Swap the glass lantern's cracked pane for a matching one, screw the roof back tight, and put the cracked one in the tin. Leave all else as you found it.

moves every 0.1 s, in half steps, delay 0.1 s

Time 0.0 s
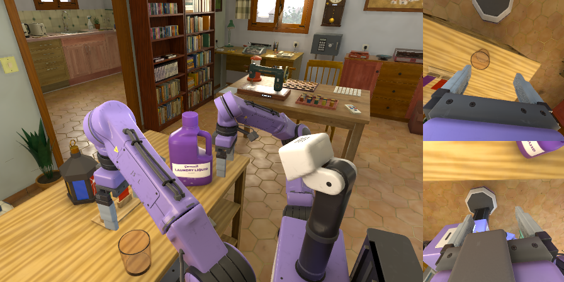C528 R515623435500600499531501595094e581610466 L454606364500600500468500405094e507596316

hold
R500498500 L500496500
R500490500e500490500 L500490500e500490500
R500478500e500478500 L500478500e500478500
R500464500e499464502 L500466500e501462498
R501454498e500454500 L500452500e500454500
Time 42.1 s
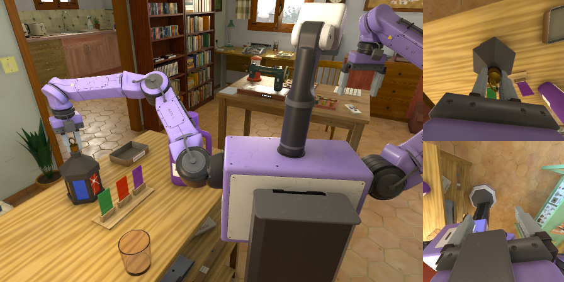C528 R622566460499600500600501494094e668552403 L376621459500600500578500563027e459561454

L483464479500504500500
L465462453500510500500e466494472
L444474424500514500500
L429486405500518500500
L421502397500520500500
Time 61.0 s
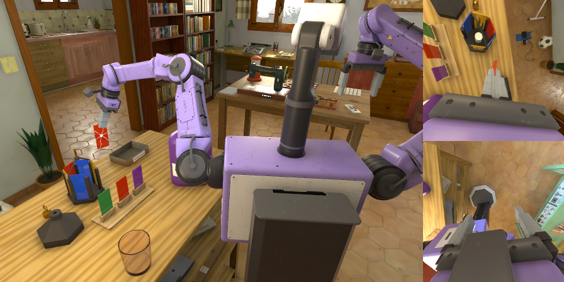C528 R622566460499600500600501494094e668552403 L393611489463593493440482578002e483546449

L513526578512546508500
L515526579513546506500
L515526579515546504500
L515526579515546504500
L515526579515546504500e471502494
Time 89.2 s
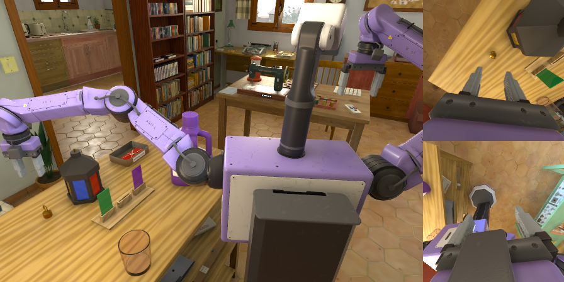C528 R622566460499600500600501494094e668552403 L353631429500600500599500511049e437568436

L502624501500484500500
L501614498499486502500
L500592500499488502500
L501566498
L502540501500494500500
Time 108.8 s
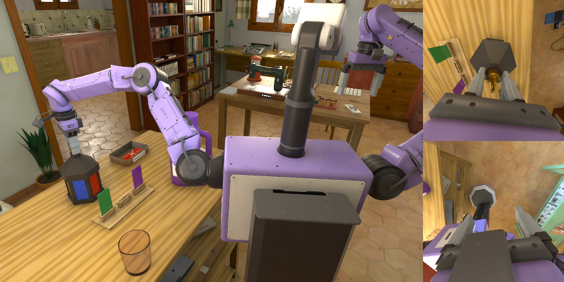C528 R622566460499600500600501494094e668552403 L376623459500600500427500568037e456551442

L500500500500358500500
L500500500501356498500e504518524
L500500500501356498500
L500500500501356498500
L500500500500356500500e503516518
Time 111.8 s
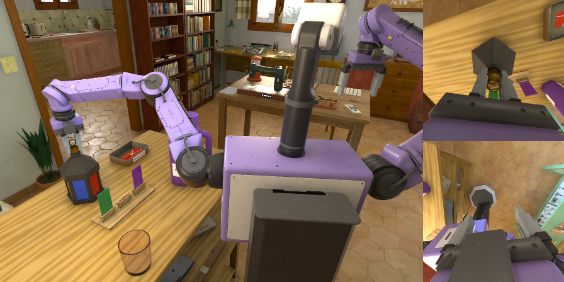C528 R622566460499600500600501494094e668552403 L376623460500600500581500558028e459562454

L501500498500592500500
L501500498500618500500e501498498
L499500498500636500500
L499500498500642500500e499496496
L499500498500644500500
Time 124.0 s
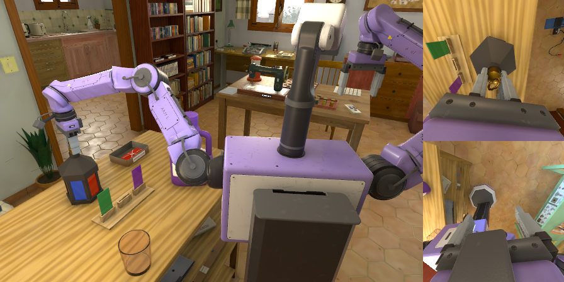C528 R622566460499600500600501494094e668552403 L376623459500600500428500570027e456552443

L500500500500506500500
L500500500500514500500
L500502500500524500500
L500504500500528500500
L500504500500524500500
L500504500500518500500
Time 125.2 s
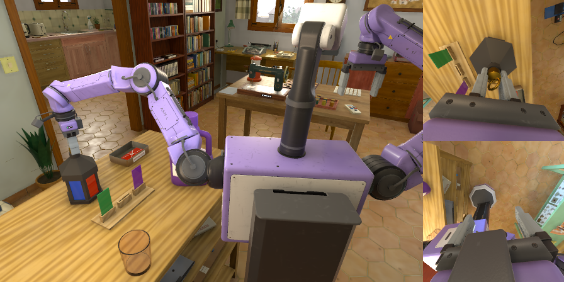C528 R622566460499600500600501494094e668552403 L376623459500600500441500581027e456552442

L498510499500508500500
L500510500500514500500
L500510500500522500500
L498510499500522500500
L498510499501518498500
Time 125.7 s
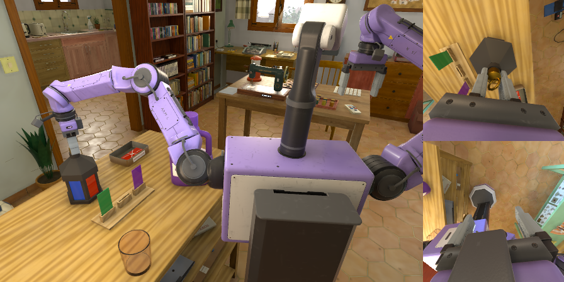C528 R622566460499600500600501494094e668552403 L376623459499600500445500584027e456552443

L498510499501510498500
hold
hold
L498504501498502499528
L498500501
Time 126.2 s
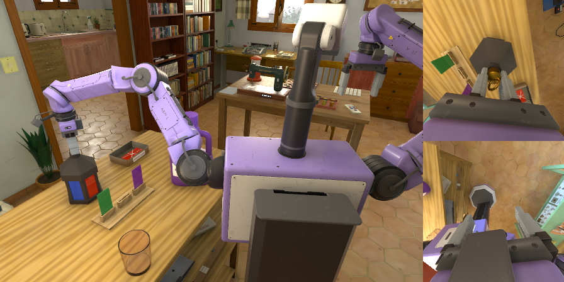C528 R622566460499600500600501494094e668552403 L376623459500600500451499587027e456552442

L498488499
L500468500
L501440498
L505414497e507480481
L517400490e520468479
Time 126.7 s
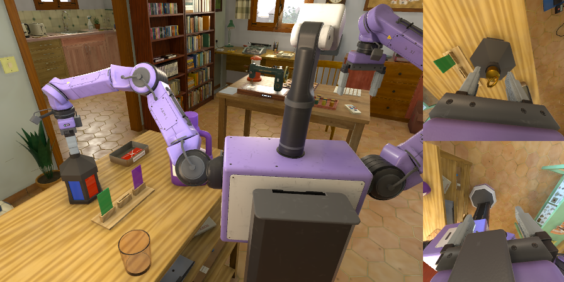C528 R622566460499600500600501494094e668552403 L375620459500600499452500588055e456551441

L534400482e537460477
L556412472e558452477
L567426467e568454480
L562446470e563462484
L546464476501500498500e545474488
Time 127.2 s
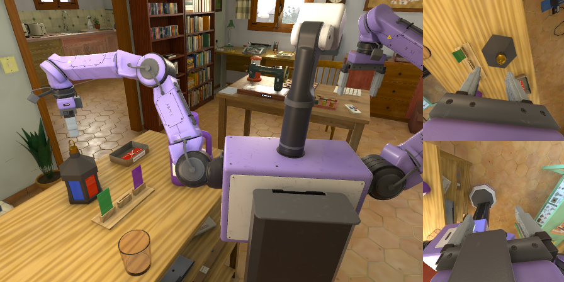C528 R622566460499600500600501494094e668552403 L383601456499600500452500587055e465543436

L524484488
hold
L500502500
hold
hold
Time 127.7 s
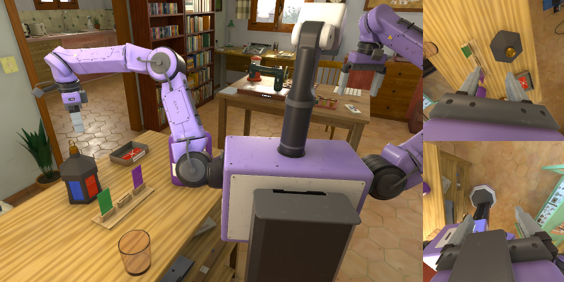C528 R622566460499600500600501494094e668552403 L389596453500600500452500587055e471539435

hold
hold
hold
hold
L500500500
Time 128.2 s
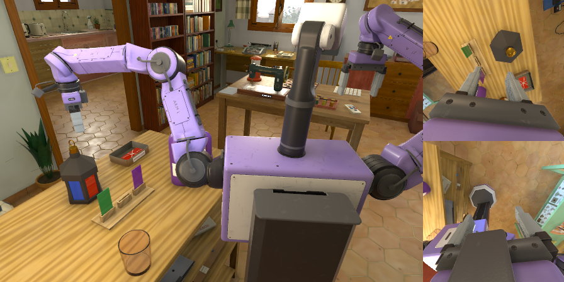C528 R622566460499600500600501494094e668552403 L389596453500600500452500587055e471539435

hold
hold
hold
hold
hold
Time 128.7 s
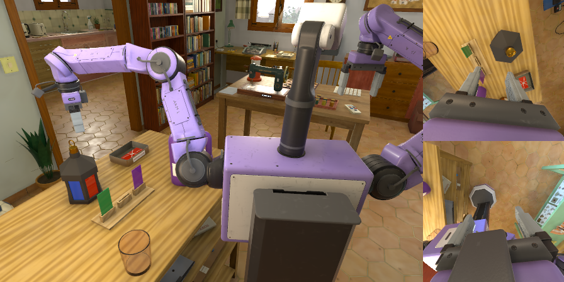C528 R622566460499600500600501494094e668552403 L389596453500600500452500587055e471539435

hold
hold
hold
hold
hold
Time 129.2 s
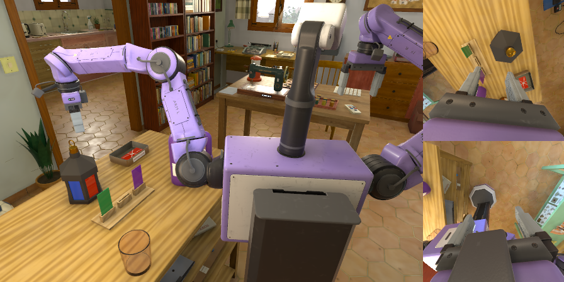C528 R622566460499600500600501494094e668552403 L389596453500600500452500587055e471539435

done
